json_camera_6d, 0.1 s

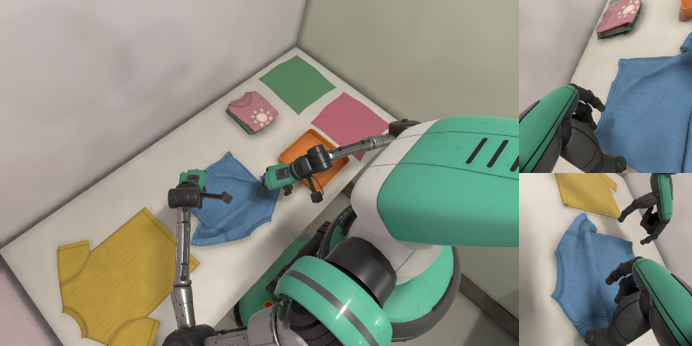R 43 67 981, -9 45 89, -99 4 -12, 49, tips 15 3 124, 15 91 125, 7 43 74, -10 40 66, -22 39 59. L -183 61 959, -9 47 88, -2 88 -47, 50, tips 15 -2 124, 15 -91 125, 6 -43 74, -10 -40 66, -21 -39 60. Base. Camera 992, 10 -46 -88
{"right": {"position": [0.043, 0.067, 0.981], "rotation": [0.089, 0.893, -0.442, -0.992, 0.039, -0.121], "gripper": 0.049, "thumb": [0.015, 0.003, 0.124], "index": [0.015, 0.091, 0.125], "middle": [0.007, 0.043, 0.074], "ring": [-0.010, 0.040, 0.066], "little": [-0.022, 0.039, 0.059]}, "left": {"position": [-0.183, 0.061, 0.959], "rotation": [0.996, 0.059, 0.071, -0.019, 0.881, -0.472], "gripper": 0.050, "thumb": [0.015, -0.002, 0.124], "index": [0.015, -0.091, 0.125], "middle": [0.006, -0.043, 0.074], "ring": [-0.010, -0.040, 0.066], "little": [-0.021, -0.039, 0.060]}, "base": [0.000, 0.000, 0.000]}

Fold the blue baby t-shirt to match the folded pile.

{"right": {"position": [0.031, 0.081, 0.975], "rotation": [0.234, 0.878, -0.418, -0.968, 0.170, -0.186], "gripper": 0.050, "thumb": [0.015, 0.002, 0.124], "index": [0.015, 0.091, 0.125], "middle": [0.007, 0.044, 0.074], "ring": [-0.010, 0.040, 0.066], "little": [-0.021, 0.039, 0.059]}, "left": {"position": [-0.181, 0.040, 0.973], "rotation": [0.993, 0.101, 0.056, -0.062, 0.880, -0.470], "gripper": 0.050, "thumb": [0.015, -0.002, 0.124], "index": [0.015, -0.092, 0.125], "middle": [0.006, -0.043, 0.074], "ring": [-0.010, -0.040, 0.066], "little": [-0.021, -0.039, 0.059]}, "base": [0.000, 0.000, 0.000]}
